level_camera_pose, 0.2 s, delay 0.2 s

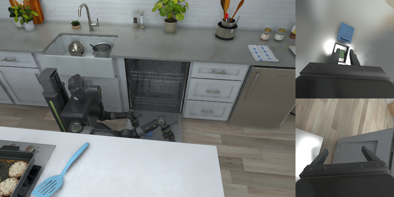R 185 1232 810, 45 77 -45, 22 -59 -78, 110. L -78 1624 1247, 51 82 -25, 6 -33 -94, 31. Camera 1853, 0 69 73, 100 1 0
R546808453545577455522441422110 L481906562551582475506467406031

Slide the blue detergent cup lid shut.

R546808452 L500905560567573488511474404028
